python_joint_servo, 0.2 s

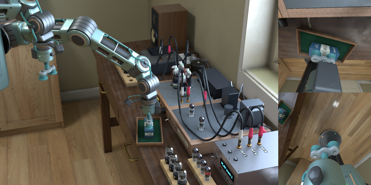R joints 144 0 63 92 60 -53 4, 458 17 374, 0 0 -100, 0 -100 0, 40. L joints 104 2 -25 60 -31 -40 43, 663 358 46, 0 1 -100, 50 -87 0, 0. Torso joints 665. Camera 1381 -949 1010, -44 76 -48, 87 50 -2
right.servo_j([2.511, -0.005, 1.103, 1.614, 1.045, -0.920, 0.072])
right.gripper.move(0.040)
left.servo_j([1.812, 0.039, -0.438, 1.053, -0.545, -0.698, 0.743])
left.gripper.move(0.000)
torso.move(0.665)

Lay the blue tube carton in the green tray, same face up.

right.servo_j([2.511, -0.005, 1.102, 1.613, 1.045, -0.921, 0.071])
left.servo_j([1.803, 0.041, -0.435, 1.046, -0.542, -0.697, 0.744])
left.gripper.move(0.040)
